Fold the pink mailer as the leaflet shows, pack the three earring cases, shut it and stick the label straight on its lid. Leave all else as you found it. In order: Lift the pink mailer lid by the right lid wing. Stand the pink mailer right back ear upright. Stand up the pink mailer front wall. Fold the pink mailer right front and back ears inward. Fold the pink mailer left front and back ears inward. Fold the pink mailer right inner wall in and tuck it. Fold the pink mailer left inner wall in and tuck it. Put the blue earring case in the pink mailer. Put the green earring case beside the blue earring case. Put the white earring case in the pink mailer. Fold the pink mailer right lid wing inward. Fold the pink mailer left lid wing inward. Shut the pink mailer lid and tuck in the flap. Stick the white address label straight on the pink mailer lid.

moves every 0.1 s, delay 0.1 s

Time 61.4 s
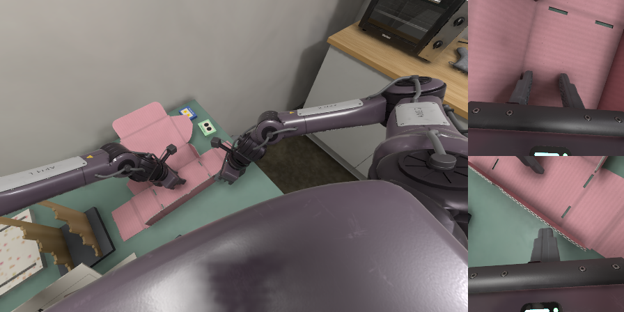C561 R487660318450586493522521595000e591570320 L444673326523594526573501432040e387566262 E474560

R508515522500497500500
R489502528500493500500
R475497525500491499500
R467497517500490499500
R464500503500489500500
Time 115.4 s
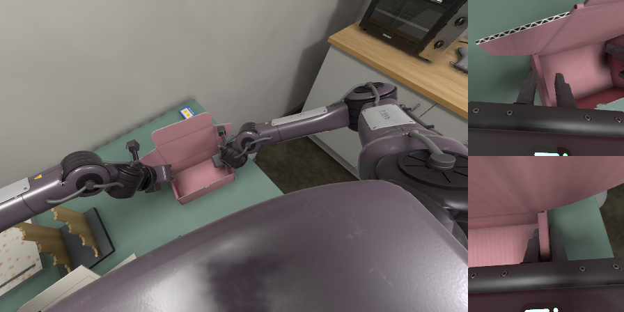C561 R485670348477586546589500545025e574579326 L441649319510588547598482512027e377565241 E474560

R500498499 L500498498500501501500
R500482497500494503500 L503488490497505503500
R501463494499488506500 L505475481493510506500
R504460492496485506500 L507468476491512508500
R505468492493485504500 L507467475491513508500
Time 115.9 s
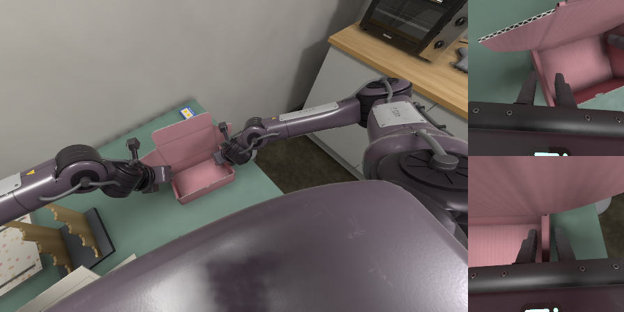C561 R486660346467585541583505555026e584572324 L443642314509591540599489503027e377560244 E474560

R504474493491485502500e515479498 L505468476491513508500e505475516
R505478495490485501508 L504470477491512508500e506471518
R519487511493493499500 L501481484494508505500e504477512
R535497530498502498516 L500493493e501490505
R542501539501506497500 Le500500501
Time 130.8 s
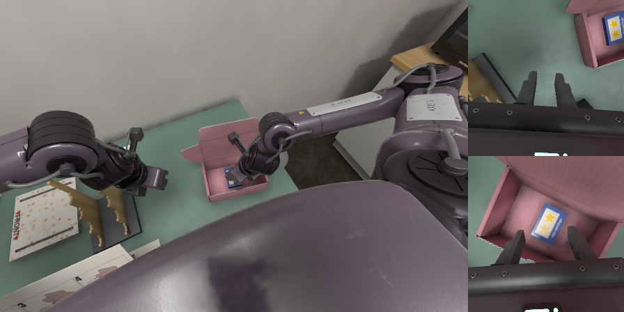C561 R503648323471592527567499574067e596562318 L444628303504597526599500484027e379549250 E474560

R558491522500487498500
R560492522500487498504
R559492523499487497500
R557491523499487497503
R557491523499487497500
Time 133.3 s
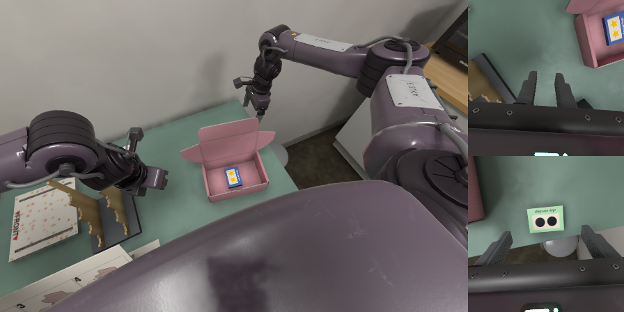C561 R514649382480598494470500596104e574560331 L444628303504597526599500484027e379549249 E474560

R500499498
hold
hold
R498518498
R496537498
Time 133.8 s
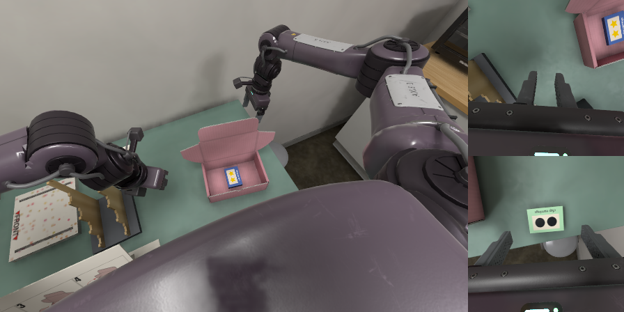C561 R513652383480598494471500596104e572561332 L444628303504596526599500484027e379549250 E474560

R496544497
R496541497
R497533497
R498522498
R499511498
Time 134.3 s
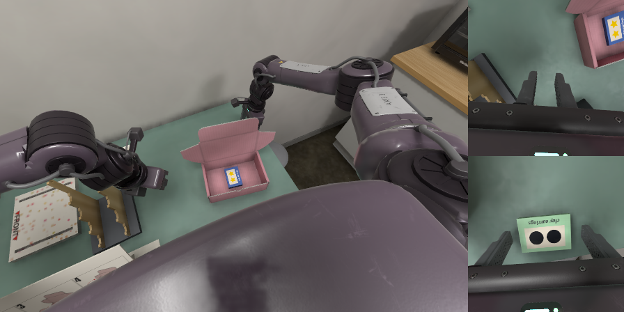C561 R512672382480598494471500596104e565571332 L444628303504597526599500484027e379549249 E474560

hold
hold
R500498499500500500460
R500499499500500500460
R500499498500500500460
R500499498
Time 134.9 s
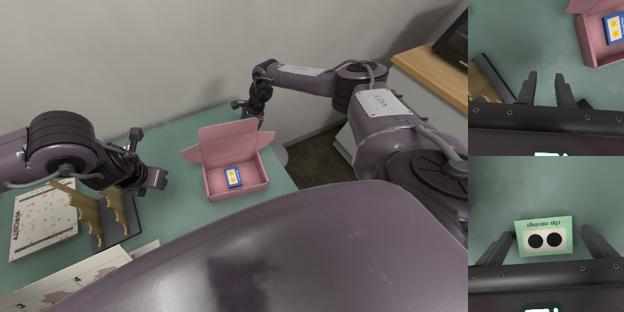C561 R512673382480598494470500596104e565571332 L444628303504597526599500484027e379549249 E474560

R500499498500500500460
R500499498500500500460
R500499499500500500490
R500499499500500500490
R500499498500500500490
R500499498500500500490
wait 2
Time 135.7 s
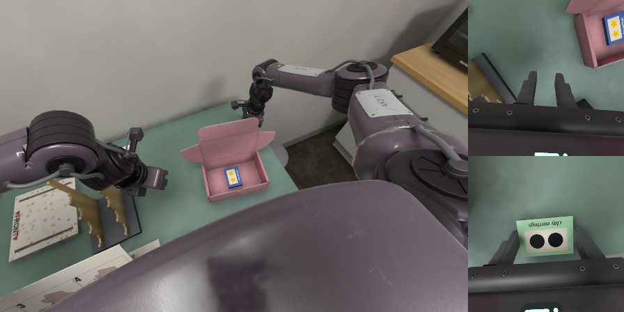C561 R512673382480598494470500596077e565571332 L444628303504597526599500484027e379549249 E474560

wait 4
R501498498
hold
R500498498
hold
hold
R500477499
R504457497
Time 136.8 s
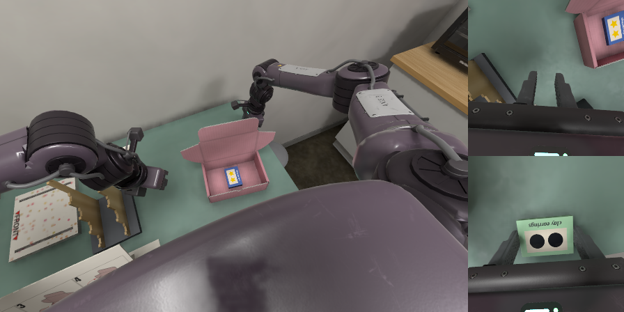C561 R512672381480598493470501596077e567569332 L444628303504597526599500484027e379549249 E474560

R523457491
R543467483500500500500e543479487
R553471480
R554472480500501500500
R552473478
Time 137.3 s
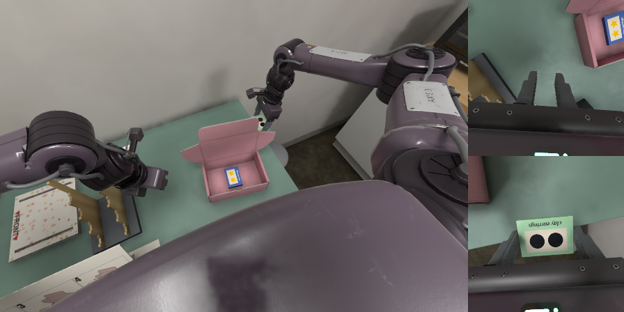C561 R531652375480598495471499596077e591558322 L444628303504596526599500484027e378549249 E474560

R548475473500500500500
R538483462501501500500
R527492451
R508503445501501500500
R489511444
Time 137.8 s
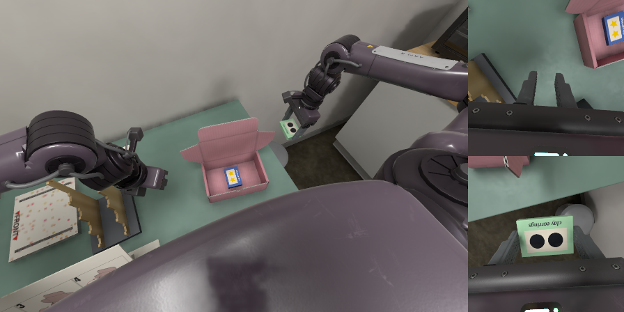C561 R551643355480598497473498596077e610551301 L444628303504597526599500484027e378549249 E474560

R473512447500501500500
R462508452500501501500
R454501460501501501500
R448495467501501500500
R445493471500501500500e473514537
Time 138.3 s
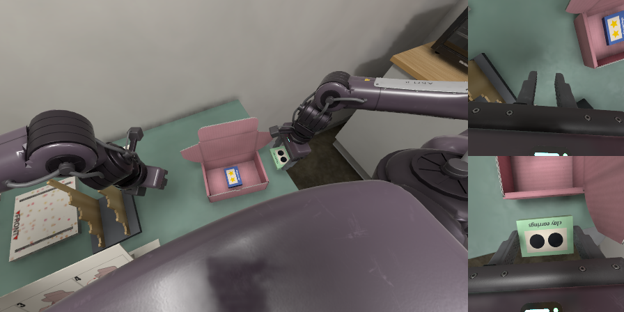C561 R532647329479598499475496597077e609554304 L444628304504597526599500484027e378549250 E474560

R447492475e468513539
R468494485e477507525
R490498494
R500499498
hold
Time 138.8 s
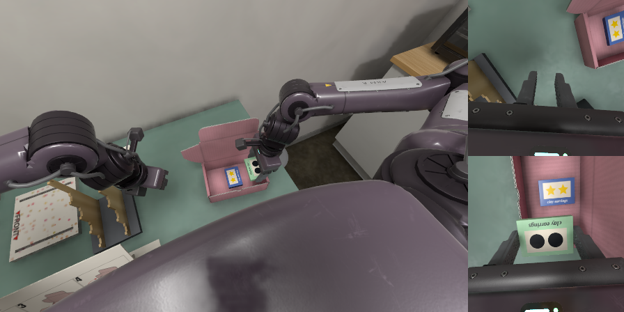C561 R515645321479598499476496597077e600557314 L444628303504597526599500484027e379549250 E474560

R501502500
R498519508501501500500
R495536514
R496544512
R498544507
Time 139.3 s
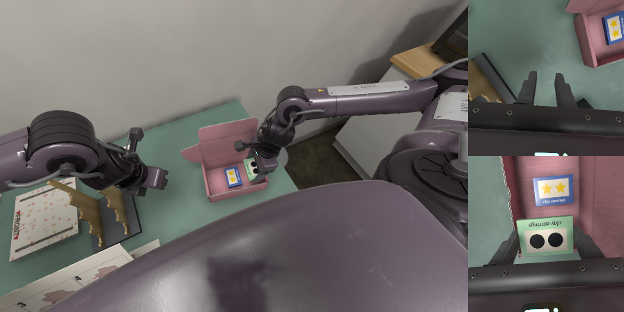C561 R514656325479598499476496597077e596562317 L444628304504597526599500484027e379549250 E474560

R500533502
R501520499
R499514498
R496512498500500500511
R497507499
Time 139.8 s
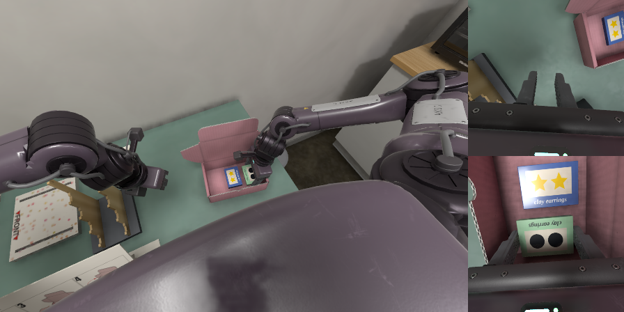C561 R513671327479598499476496597077e593567319 L444628303504596526599500484027e378549250 E474560

hold
hold
hold
hold
hold
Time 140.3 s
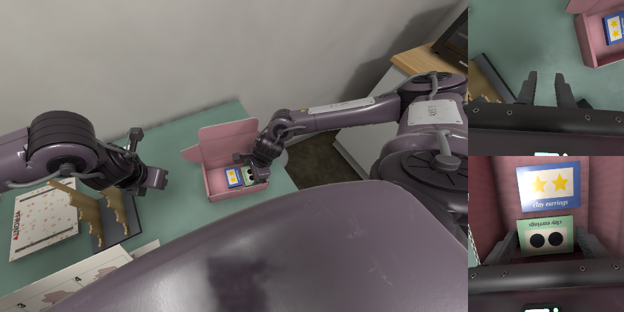C561 R513672326479598499476496597088e593568319 L444628303504597526599500484027e378549250 E474560

hold
hold
R500482498
R501466497
R502461496
R504462494
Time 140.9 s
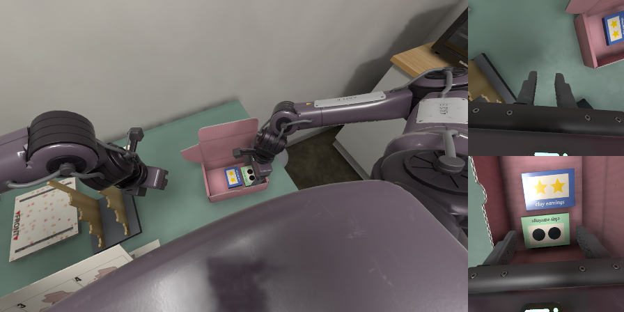C561 R513660326479598499476496597088e596563317 L444628303504597526599500484027e378549250 E474560

R504464488
R507467484
R517475490
R528484497
R534487500
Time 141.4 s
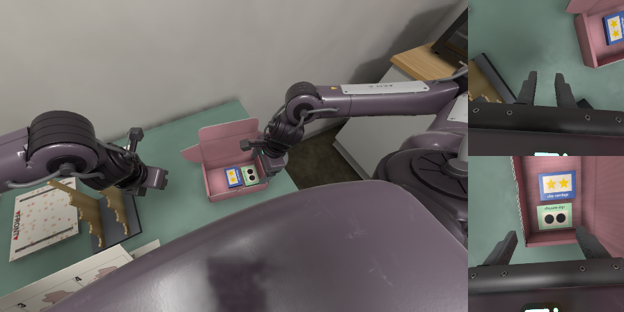C561 R521645321479598499476496597088e606556309 L444628303504597526599500484027e379549250 E474560

R533488500
R519493499
R505498499
hold
hold
